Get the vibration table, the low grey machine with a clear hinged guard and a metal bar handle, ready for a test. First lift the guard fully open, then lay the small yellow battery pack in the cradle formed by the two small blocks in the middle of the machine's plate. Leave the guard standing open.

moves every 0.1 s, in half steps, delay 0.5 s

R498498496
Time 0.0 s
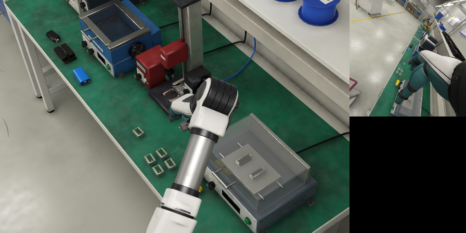C547 R494772489500600500444500583096t515488623i521606624m504606625r487607622e475772397

hold
R500496497i501500500r500489501
Ri502500500m501500500r500458494
Rm502500500r502436467
Rm502500500r503448447
Ri501500500r502477457
Rr501496478
Rr500499493
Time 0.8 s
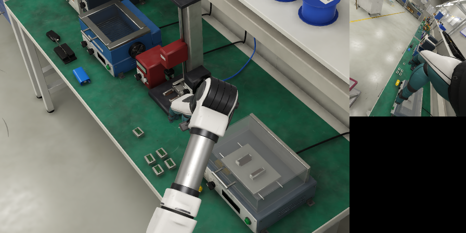C547 R494772489500600500444500583096t515488623i521606624m504606625r487604622e475772398

Rt500501500i500499500m500499500r500500495
R502510504503506500500t500512501i500485501m500488500
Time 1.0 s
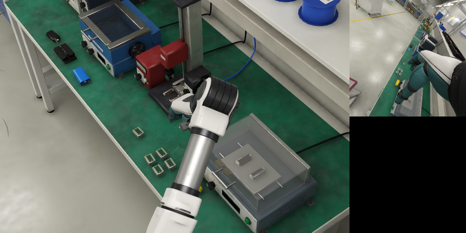C547 R494772489500600500444500583096t515488623i523605624m505606625r488564614e475772398

R506530515506516499500i500485501r500501498
R511550525510528498500t500514501i500487500m500488500
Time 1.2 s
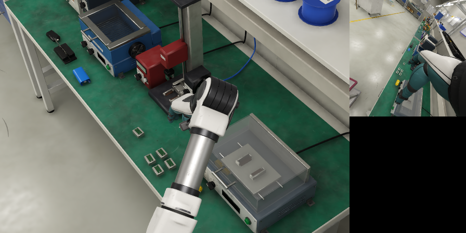C547 R494772489500600500444500583096t515488623i523606624m506606625r490540575e475772398

R514564533513534497500t500512500i500489500m500488500
R516570537513536497500t500513500i500488500m500488500
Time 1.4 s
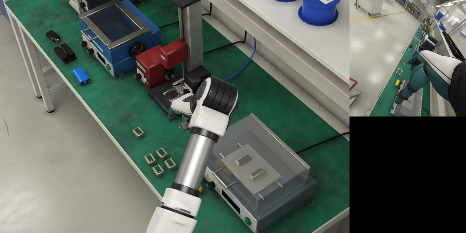C547 R494772489500600500444500583096t515488623i524605624m506606625r490539570e475772398

R516572540513538497500t500513500i500488500m500488500
R515572538513538497500t500512500i500488500m500488500
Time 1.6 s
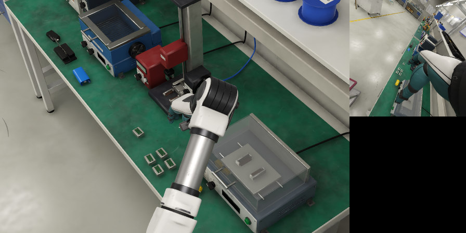C547 R494773490500600501445500584096t515491624i524601625m506603625r490540567e475772397

R515574536514538496500t500510500i500489500m500488500
R515576536514538496500t500509500i500495500m500489500
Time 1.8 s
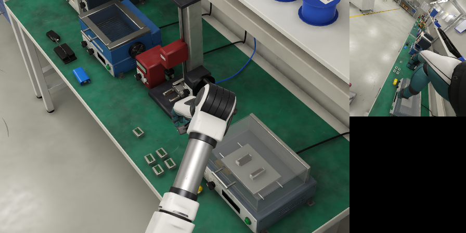C547 R495778493501600503453497588077t515500624i524590625m506594625r490540566e473772393

R515578536514538496500t500502500i500497500m500495500
R515580536514538496500t500503500i500499500m500497500
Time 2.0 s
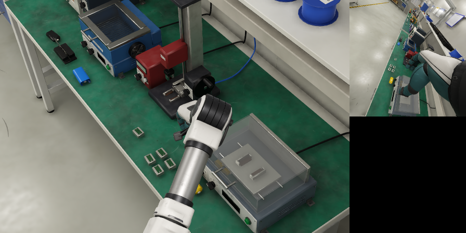C547 R497786497502600507465494594062t515508624i524583625m506586625r490540566e470772390

R513580534514538496500t500503499i500497499m500498499
R512582533514538499500t501513497i499493498m500493498r500500498
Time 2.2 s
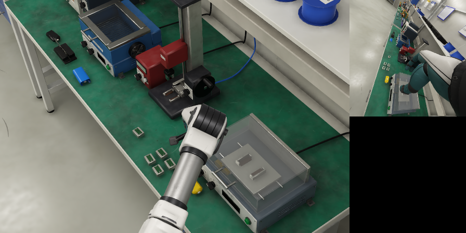C547 R499794502504599511479490597047t515516624i524576625m506579625r490540566e466771388

R511584530513538497500t500505499i500497499m500497499r500500499
R511588530514538496500t501511498i500495500m500495499r500501498
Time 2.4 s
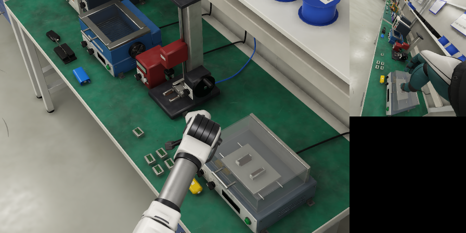C547 R501803507507599514492486599035t515521624i524570625m506572625r490540566e462770387

R510592532514538496500t499494501i501504501m500504501r500500501
R511594530513538497500
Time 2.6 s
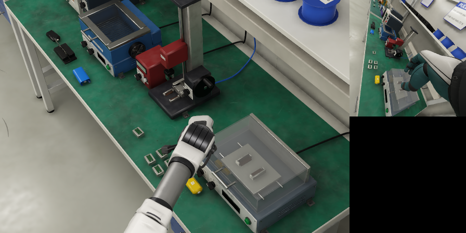C547 R502811511510598518506482598032t515522624i524569625m506570625r490540566e457767388

R511596530513538497500t499492502
R512594526513538497500
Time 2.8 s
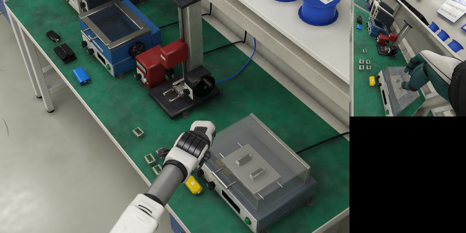C547 R504820515513597521519477595025t515527624i523567625m506567625r490540566e451764393

R509598526512538495500e429508675
R508598525512538495500e430528684
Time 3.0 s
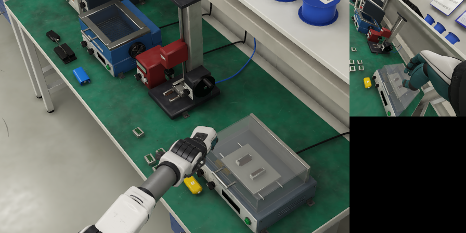C547 R505830519517596523531473591018t516531623i523564624m506565624r490540565e445761401

R509600520513538497500e441546680
R504586517510532498500e450554654
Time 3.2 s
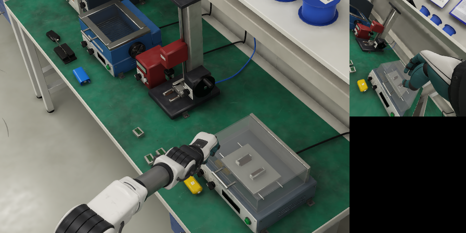C547 R506840522521595524543469584024t515528623i524567625m506567625r490540565e440758413

R504570511507524498500e461552621
R503538505504514498500e477536572
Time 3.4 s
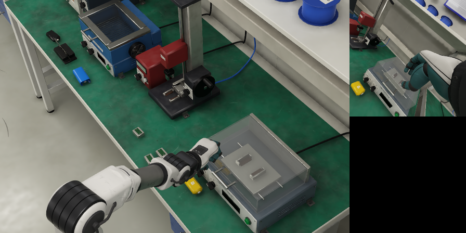C547 R508850526525593525554465576028t515525624i524568625m506569625r490540566e434757428

R500514503
R498500499501502498500
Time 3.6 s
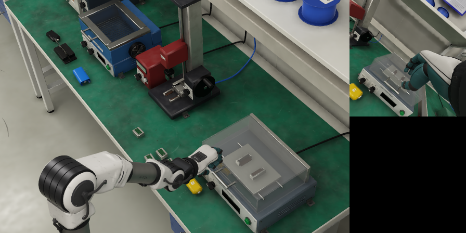C547 R509861528530592526564461566029t515525625i524568625m506569625r490540566e427760447

hold
hold
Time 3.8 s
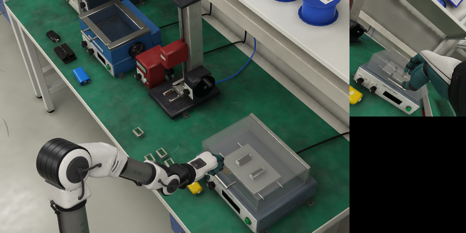C547 R510871531534591525571458556029t515525625i524568625m506569625r490540566e421765464

hold
hold
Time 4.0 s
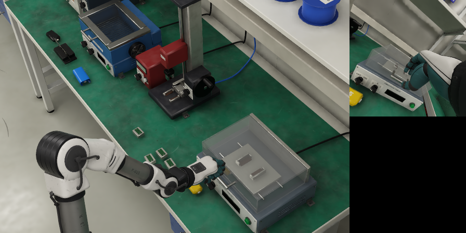C547 R510876532536590525574457551029t515525625i524568625m506569625r490540566e419769472

hold
R498492496
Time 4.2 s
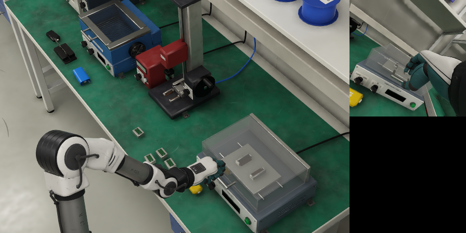C547 R510877532536590525574456550029t515525625i524568625m506569625r490540566e418770473

hold
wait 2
R512524505
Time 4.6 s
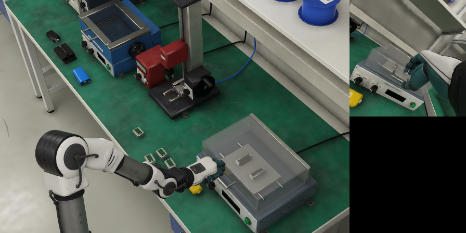C547 R510877532536590525574456550029t515525625i524568625m506569625r490540566e418770473

R521550512t500507500i500495500m500495500
R524558515t500513500i500489500m500489500
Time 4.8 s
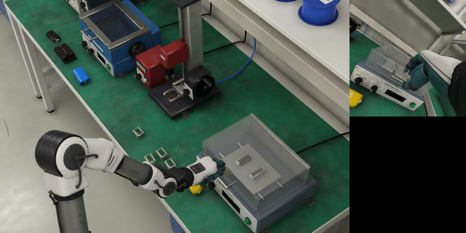C547 R510876532537590525574456550029t515525625i524568625m506569625r490540566e418770473

R519550511i500489500m500489500
R512528505t501504499i499499500m500499500
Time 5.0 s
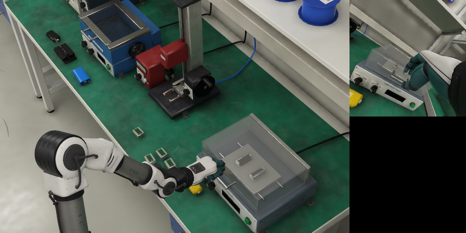C547 R510876532536590525574456550029t515525625i524568625m506569625r490540566e418770473

R504508501t501508497i498497499m500497498r500500498
Rt502517494i498492497m500492496r500500497
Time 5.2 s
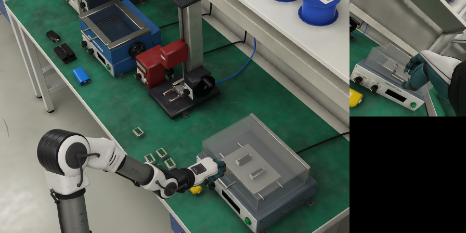C547 R512880533537590525574456550029t515525625i524568625m506569625r490540566e419771475

R501496498t502520493i499489497m500489496r500500497
Rr500500497
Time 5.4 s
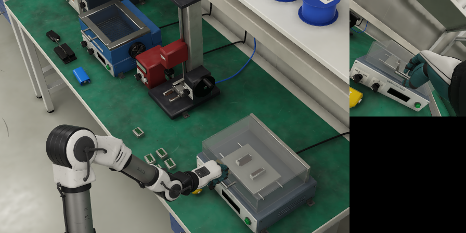C547 R514886534537590525574456550014t515533625i524562625m506562625r490540566e422776483

R501494498r500500497
Ri499493497m499496498
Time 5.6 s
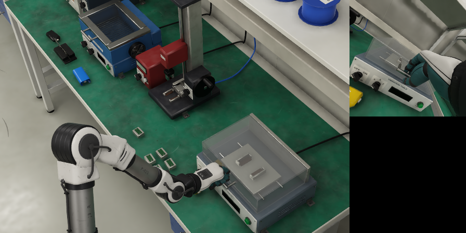C547 R515889535536590525574456550009t515536624i524560625m506561625r490540566e424779487

R501490498t501511496r500501497
R500466497t501510496i499495498m500497499
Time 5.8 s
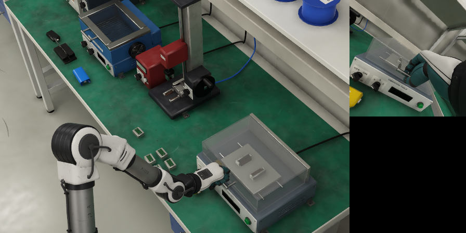C547 R515889535536590525574456550002t516541623i523558625m506558624r490540564e424779487

R498436496t501509497i499496499r500501497
R501410498t501508497i499497499m500499500
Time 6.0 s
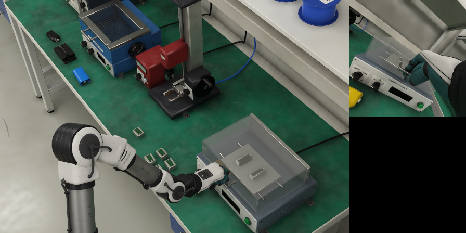C547 R516889535536590525574456550000t516545622i523555624m506553623r490540561e424779487

R506396502t500507498r500501498
R515392507499500502500t500504498i499498499m500499500
R521392512497500503500t500502499i500499500m500500501r500501499
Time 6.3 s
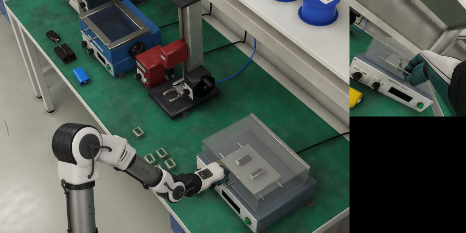C547 R516889535536590525574456550000t516545622i524554624m506553622r490540560e424779487

R530396517496500505500t500501500i500499500m500501501
R538396524498500506500t500500501i500499500r500500501
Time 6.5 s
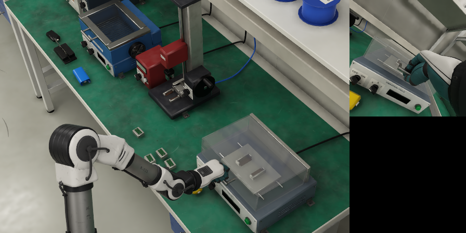C547 R516883535537590525574456550000t516545622i523554624m506553623r490541558e423775482

R547400528498500506500t500499500i500499500m500501500
R551410532496500505500i500501501m500502501r500499503
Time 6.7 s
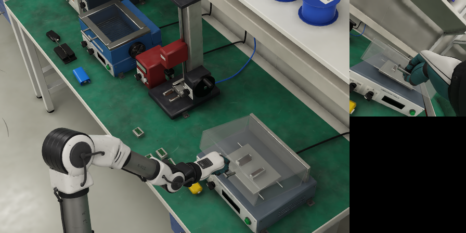C547 R516873536537590525574456550000t516545622i523554624m506553623r490542557e421770474

R556418536496500505500t500501499r500499503
R562426541496498505500t500501500i500501500r500499503
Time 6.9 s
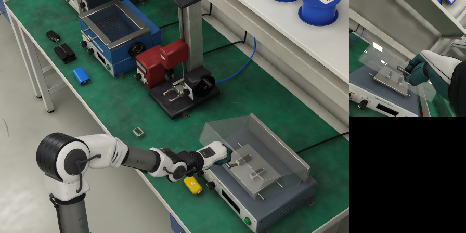C547 R518862537535590524575457551000t516544622i523555624m506553623r490542556e420767467

R569434545498500506500t500498501r500498507
R574442546498500506500r500499506
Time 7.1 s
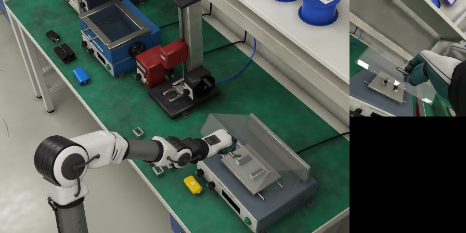C547 R522851540533592523576460551000t515542624i524555625m506554624r490542556e420765463

R574452549497500503500
R574460549497500503500t500502499
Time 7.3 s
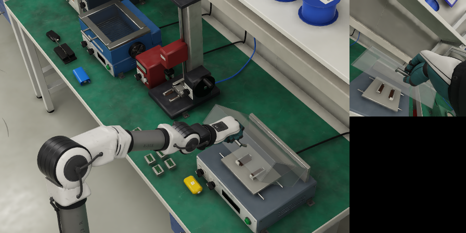C547 R528842544531593521577462552001t515539624i524555625m506555624r490542558e423765463

R562472541
R553480531t500504498
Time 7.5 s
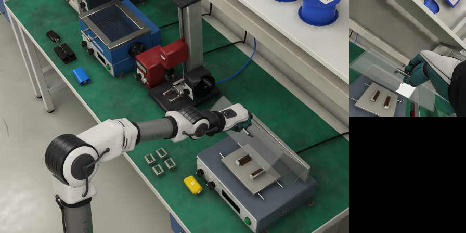C547 R534834548529594520577465553002t515538624i524556625m506556625r490541560e428766465

R541484526
R538488524
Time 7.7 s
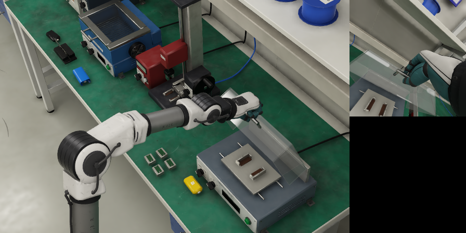C547 R542828554527595518578467553006t515535625i524556625m506556625r490540564e435768469

R535490521t500503499
R530492517
